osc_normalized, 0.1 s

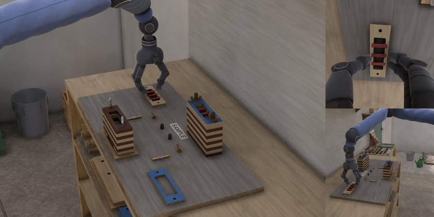R 843 172 69, 0 0 -100, -100 2 0, 42, tips 0 -33 177, 15 32 178, -15 31 178. Base. Camera 199 -1721 1025, 30 83 -47, 93 -36 -3

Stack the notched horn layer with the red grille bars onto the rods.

[0.002, -0.003, -0.035, 0.000, 0.000, 0.000, 0.45, 0.000, 0.000, 0.000, 0.000, 0.000, 0.000, 0.000, 0.000, 0.000, 0.000, 0.000, 0.000]
